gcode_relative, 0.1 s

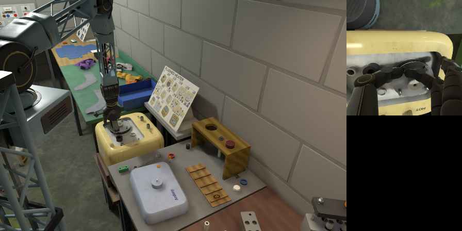R 676 -25 29, 11 9 -99, 77 62 14, 3, tips 0 -15 159, 30 95 176, 0 11 159, -30 94 176. Camera -456 -644 878, 83 19 -52, 23 -97 0

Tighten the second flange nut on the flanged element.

G91 G1 X-0.1 Y0.0 Z-0.5 A0.0 B0.1 C0.6 S0.0
M100 (thumb) 0.0 -12.0 9.0
M100 (middle) 0.0 14.5 11.5
